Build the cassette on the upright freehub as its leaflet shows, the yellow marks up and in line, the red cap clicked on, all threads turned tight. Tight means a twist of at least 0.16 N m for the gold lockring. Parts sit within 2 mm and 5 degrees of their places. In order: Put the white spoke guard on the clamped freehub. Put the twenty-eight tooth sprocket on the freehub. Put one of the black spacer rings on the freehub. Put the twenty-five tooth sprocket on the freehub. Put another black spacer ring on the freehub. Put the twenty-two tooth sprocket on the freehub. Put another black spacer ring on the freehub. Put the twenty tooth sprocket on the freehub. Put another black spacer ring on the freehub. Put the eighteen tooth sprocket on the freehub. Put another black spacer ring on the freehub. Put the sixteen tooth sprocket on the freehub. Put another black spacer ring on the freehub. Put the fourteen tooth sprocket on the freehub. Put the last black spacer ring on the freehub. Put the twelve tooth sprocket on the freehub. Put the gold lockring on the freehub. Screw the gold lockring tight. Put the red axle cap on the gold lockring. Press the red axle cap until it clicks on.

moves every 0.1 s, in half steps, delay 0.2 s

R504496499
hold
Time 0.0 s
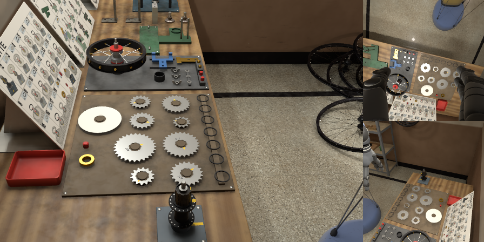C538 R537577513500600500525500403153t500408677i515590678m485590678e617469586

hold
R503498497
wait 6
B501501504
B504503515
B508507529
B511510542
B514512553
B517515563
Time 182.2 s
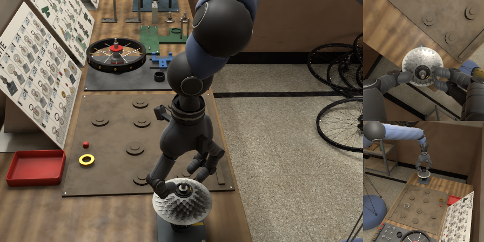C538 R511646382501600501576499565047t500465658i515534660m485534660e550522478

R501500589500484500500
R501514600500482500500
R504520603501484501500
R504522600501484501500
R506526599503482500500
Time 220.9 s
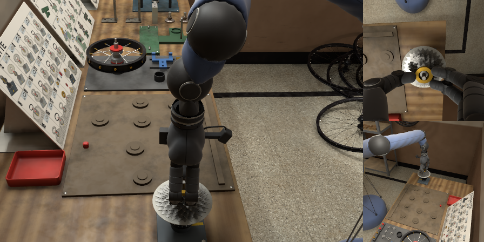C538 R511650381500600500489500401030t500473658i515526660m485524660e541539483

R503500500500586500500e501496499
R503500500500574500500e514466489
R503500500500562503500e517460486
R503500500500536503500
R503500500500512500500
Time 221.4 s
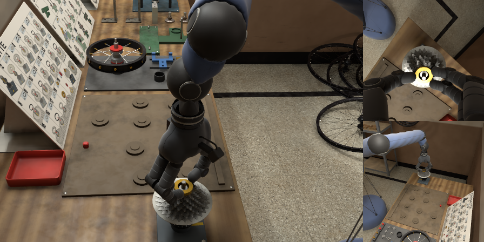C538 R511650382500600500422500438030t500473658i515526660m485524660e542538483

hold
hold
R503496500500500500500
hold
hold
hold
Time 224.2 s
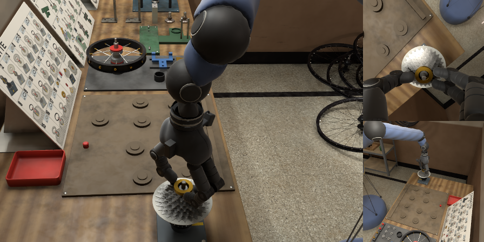C538 R510651381501600500580500439037t500470658i515529660m485529661e551521475

R504496501500400500500
R506498500501400501500
R504498499500400500500
R504496499500402500500
R504496501499402501500e513482482
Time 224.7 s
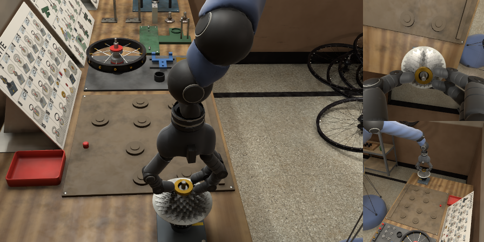C538 R511651381500600500596500529037t500470658i515529660m485529661e556512470

R504496501499402501500
R504496501500404500500
R506496500500406500500t500502500i500498500m500497499e510488482
R504496501500418500500t500505500i500495500m500494499e493508504
R503496503500436500500e477526520
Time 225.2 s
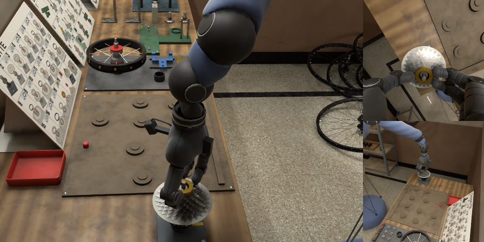C538 R511651381500600500534500594037t500470658i515529660m485529661e562505463

R501498501500462500500t500499500i500499500m500495500
R503498500500488500500t500501499i500498499m500499500e487516507
R504498499500516500500e475532520
R504498499500540500500t500504499i500497499m500498499e456558538
R503498500500566500500t500504499i500496499m500497499e450568541
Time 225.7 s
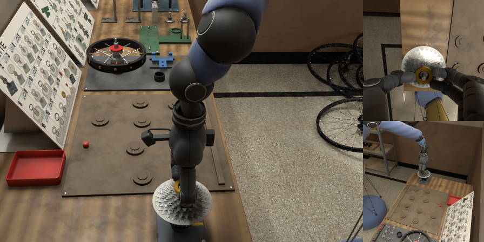C538 R511650381500600500496500600031t500472658i515526660m485524660e560507466

R501498499500588500500t500504499
R501498499500596500500t500505498i500495498m500496498
R501498499501598501500t500506498e477536511
R501498499500596500500i500494498m500495498
R501500499500596500500
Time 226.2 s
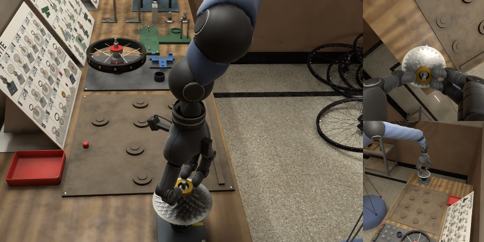C538 R511650381500600500563500578030t500472658i515526660m485524660e552519475

R500500500500596500500
R500500500500596500500t500507497i500493497m500494497
R501500501500596500500e482532507
R501500501500596500500
R501498501500596500500t500509497i500491497m500493497
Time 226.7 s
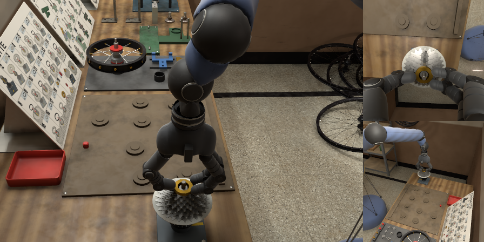C538 R511650381500600500600500498030t500473658i515526660m485524660e548526478

R501498501500598500500e484530507
R503498500500596500500m500492496
R503500500500596500500
R503500500500596500500t500510496i500490496m500491496e486526506
R503500500500588500500e492518503
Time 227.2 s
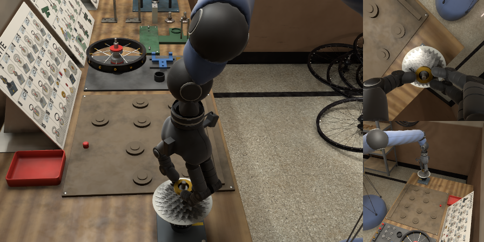C538 R510650381500600500560500420030t500473658i515526660m485524660e544532481

R503500500500570500500e503494497
R503500500500546500500
R503500500500522500500
hold
hold
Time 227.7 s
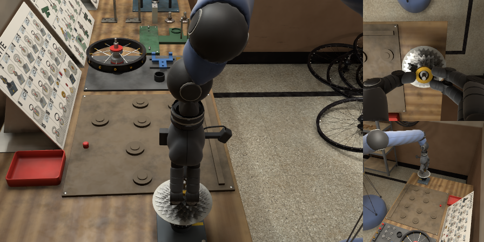C538 R511650381500600500499500400030t500473658i515526660m485524660e544533481

R503500500499510501500
R503500500499522501500
R503500500500526500500
R503500500500528500500
R503500500500528500500
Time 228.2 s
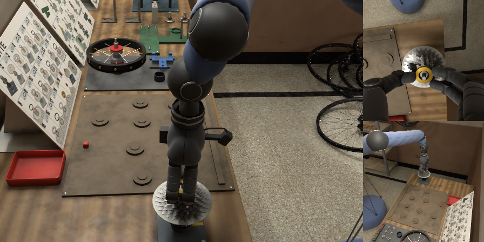C538 R511650381500600500490500401030t500473658i515526660m485524660e544534482

R503500500500528500500
R503500500500528500500e503494494
R503500500500526500500e508482492
R503500500500520500500
R503496500500498500500e496508501
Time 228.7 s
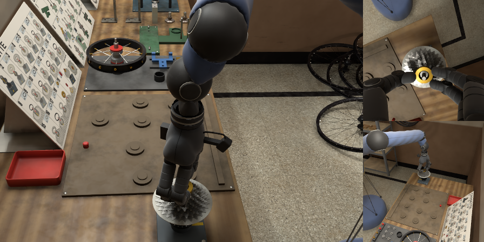C538 R511650382500600500463500407030t500473658i515526660m485524660e544534482

hold
hold
hold
hold
R504498499499504501500
R504500499499510501500
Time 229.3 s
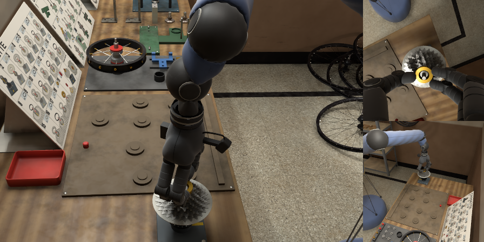C538 R511650382501600500461500408030t500473658i515526660m485524660e544533481

R504500499499512501500
R504500499501512501500i500489495m500491495
R504500499501508501500
hold
hold
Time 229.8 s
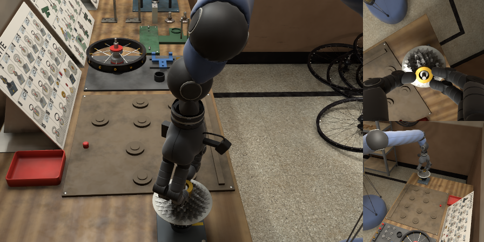C538 R511650382500600500454500411030t500473658i515526660m485524660e544533481

R503496500500500500500
hold
hold
hold
R504498499t500506498i500493497m500494497
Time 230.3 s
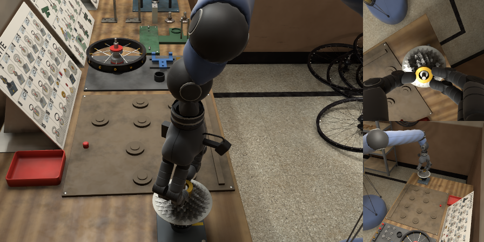C538 R511650382500600501454501411030t500473658i515526660m485524660e544532481

R504500499t500501500i500499500m500499500
R503500497499502501500t500499500i500501500m500501500
Rt500497500i500503500m500503500
R504500499t500496500i500505500m500505500
R504498499t500494501i500505500m500507500
R503486500
R501474501t500498500
R496462510
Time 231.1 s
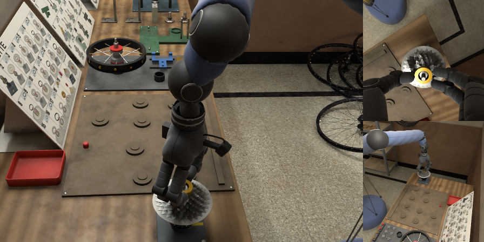C538 R511651381500600500453500412038t500469658i515530661m485528660e544533481

R484456518500496500500t500501500i500495500m500495500
R465468535500492500500t500507500
R448490552500488500500i500494500m500495500e513484518
R436506564500486500500i500494500m500495500e511488520
R429512568501486501500i500495500m500495500e500508523
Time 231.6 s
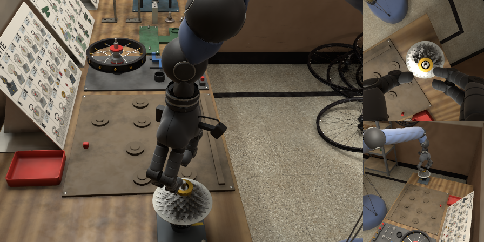C538 R506643386500600500456500410038t500468659i515528661m485528660e547530485

R431522569501486501500t500502500
R431524569501486501500t500503500
R431524569501486501500t500503500
R432524568500486503500t500501499i500497499m500497499
R432526568500486503500t500501500i500499500m500499500
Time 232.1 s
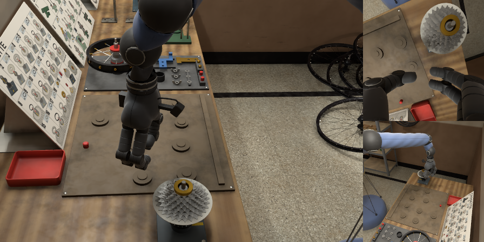C538 R487648404500600500468500405026t500474659i515522660m485522660e547531492

R429526568501486501500t500501500
R429526568501484501500i500501500
R429526568500484503500m500501500
R432526568500486503500
R432528568501486501500
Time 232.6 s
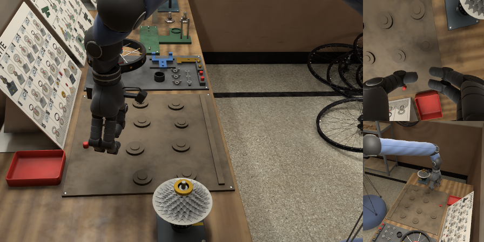C538 R467656423501600500482500402022t500477659i515521660m485521660e545536495

R436536564501486501500
R442542555500486503500
R456546544500488503500
R472544531500490503500
R487536516
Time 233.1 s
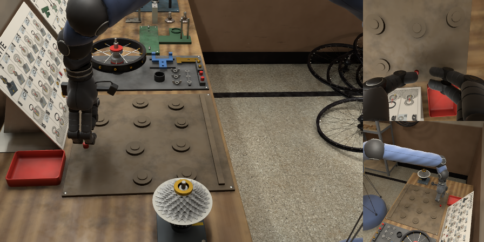C538 R448666440501600500496500400023t500477659i515521660m485522660e542542492

R499526504
R501516499
R503508500
hold
hold
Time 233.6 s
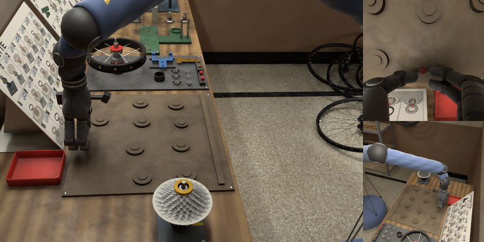C538 R443676445500600500500500400023t500477659i515521660m485522660e539548491

R504496499
hold
hold
hold
hold
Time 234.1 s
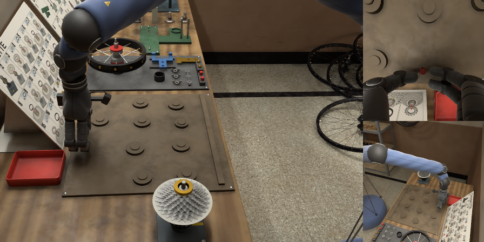C538 R444676445500600500500500400023t500477659i515521660m485522660e539548492

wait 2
R506510506t500501500i500499500m500499500
R510524510t500503499i500498499m500498499
R508524508t500505500i500495500m500495500
R503512503t500501500i500499500m500499500
Rt500502499i500498499m500498499
Rt500499500i500499500m500500501
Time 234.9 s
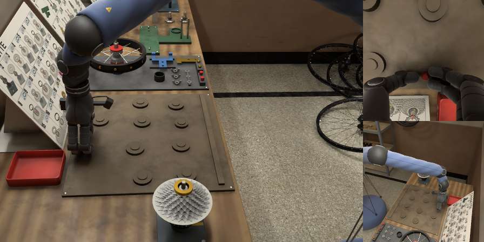C538 R444681446500600500500500400018t500479658i515520660m485520660e539550493

R504496499t500501500i500498500m500498500
Rt500502501i500498501m500498501
Rt500504500i500496500m500495500
Rt500504500i500495500m500495500
Rt500504500i500495500m500495500
Rt500503500i500495500m500495500
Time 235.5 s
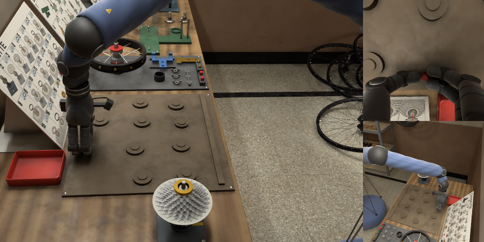C538 R444682446500600500500500400010t500483658i515515660m485516660e538551493

Rt500499500i500495500m500495500
Rt500498500i500501500m500498500
Rt500501499i500499499m500499499
Rt500504498
hold
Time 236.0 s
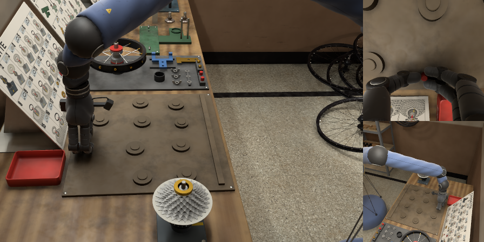C538 R444682446500600500500500400006t500483659i515511660m485511661e538551493

Rt500503499
Ri500498499m500498499
hold
hold
R503484500
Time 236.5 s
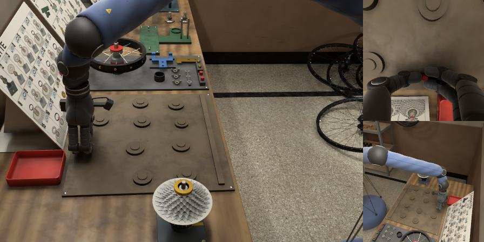C538 R444682446500600500500500400004t500485658i515511660m485511660e538551493

R506470497503498500500
R516450487501496501500
R530434473500494500500
R551434458500492500500
R565442441500488500500i500497499e513472499
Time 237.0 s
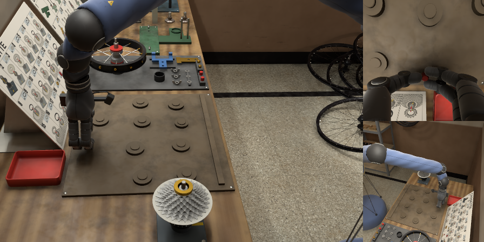C538 R446675444499600500502500400004t500485658i515511660m485511660e540547493

R574452432501486499500m500497499e511476494
R575460431500486497500e507476487
R575462428500486497500t500503499
R575462431501486499500
R575462431499486499500
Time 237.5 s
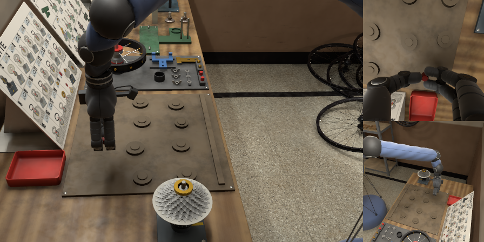C538 R462662429499600500513500401003t500485658i515511660m485511660e545537495

R576462429499486499500
R576462429499486499500
R575464428500486497500
R575464428500486497500
R576464429499486499500
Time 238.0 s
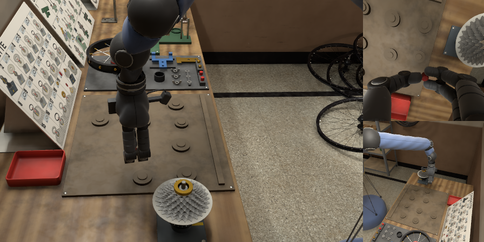C538 R484652408499600500527501404003t500486658i515511660m485511660e549528491

R575464431499486499500
R572466434499488499500
R565474441499488499500
R554484449499492499500
R538496465500496497500
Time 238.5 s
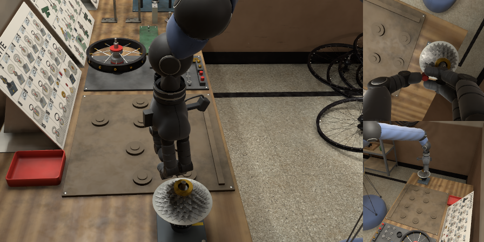C538 R504643389499600500539501408003t500486658i515511660m485511660e553519483

R524506479e490512484
R514510492e489516494
R508506497e492512497
R504500499e493508499
hold
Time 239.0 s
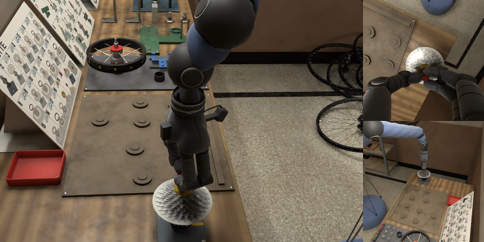C538 R511644382500600501541500409003t500486658i515511660m485511660e553518477

hold
hold
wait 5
R504498501
R504500501
R503502500
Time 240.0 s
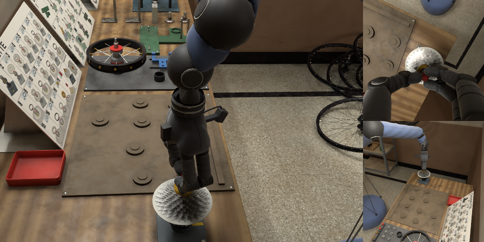C538 R511644382500600500541500409003t500486658i515511660m485511660e552519477

R503502500
R503500500
R503500500
R503502500
R503502500
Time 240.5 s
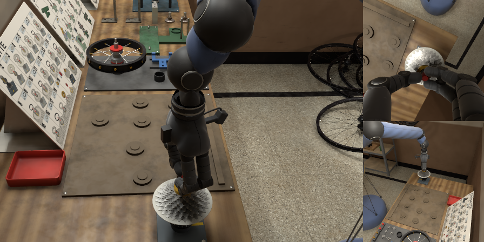C538 R511646382501600500541500409003t500486658i515511660m485511660e552519477

hold
R503500500
hold
hold
hold
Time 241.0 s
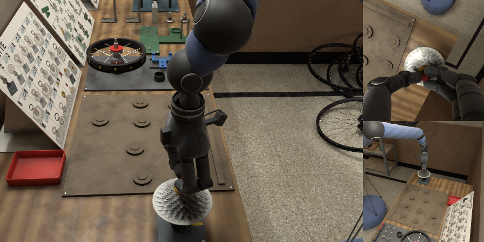C538 R511647382501600500541500409003t500486658i515511660m485511660e551520477

R506496500500498503500t500502499i500498499m500499499
Rt500500499i500501499m500502499
R503498500t500497500i500504500m500505500
R503496500t500497500i500505500m500505500
R503490500t500497501i500505500m500505501
R501486499
